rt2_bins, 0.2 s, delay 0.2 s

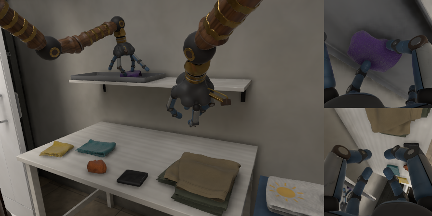R 481 -366 329, 54 30 -79, -55 83 -6, 46, tips 0 -33 179, 33 0 179, 0 33 179, -33 0 179. L 904 195 432, 26 0 -97, -97 1 -26, 57, tips 0 38 179, 143 0 160, 0 -38 179, -145 0 158. Base. Camera -216 -629 545, 85 45 -25, 46 -89 -3

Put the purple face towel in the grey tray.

0 128 128 128 128 128 128 195 128 128 128 128 128 128 128 128 128 128 128 128 126 128 134 128 126 128 182 128 128 128 128 128 128 128 128 128 128 128 128 128 128 128
